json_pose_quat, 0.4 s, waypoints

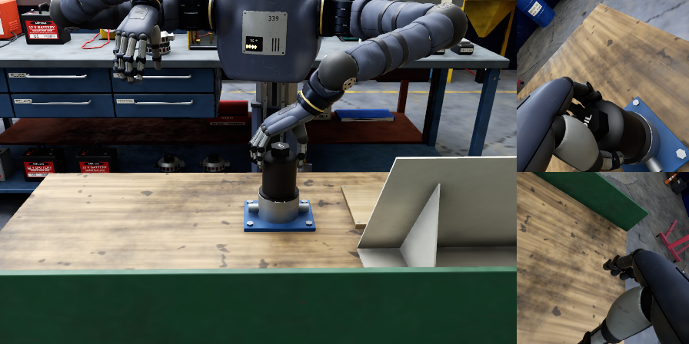R 473 -189 289, 0 0 -100, 100 0 0, 96, tips 15 -12 123, 21 106 124, 4 106 125, -13 107 122, -28 104 102. L 545 123 136, 0 0 -100, -5 100 0, 64, tips 15 -9 124, 21 -87 125, 4 -88 125, -13 -81 121, -28 -82 110. Camera 1455 266 551, -88 -18 -43, -21 98 1
{"right": {"position": [0.473, -0.189, 0.289], "rotation": [0.000, 0.707, 0.707, 0.000], "gripper": 0.096, "thumb": [0.015, -0.012, 0.123], "index": [0.021, 0.106, 0.124], "middle": [0.004, 0.106, 0.125], "ring": [-0.013, 0.107, 0.122], "little": [-0.028, 0.104, 0.102]}, "left": {"position": [0.545, 0.123, 0.136], "rotation": [0.002, -0.023, 1.000, 0.002], "gripper": 0.064, "thumb": [0.015, -0.009, 0.124], "index": [0.021, -0.087, 0.125], "middle": [0.004, -0.088, 0.125], "ring": [-0.013, -0.081, 0.121], "little": [-0.028, -0.082, 0.110]}}

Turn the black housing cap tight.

{"right": {"position": [0.472, -0.190, 0.290]}, "left": {"position": [0.545, 0.123, 0.135], "rotation": [0.000, 0.362, 0.932, 0.003], "gripper": 0.049, "thumb": [0.017, -0.045, 0.118], "index": [0.021, -0.066, 0.123], "middle": [0.005, -0.075, 0.123], "ring": [-0.012, -0.077, 0.121]}}
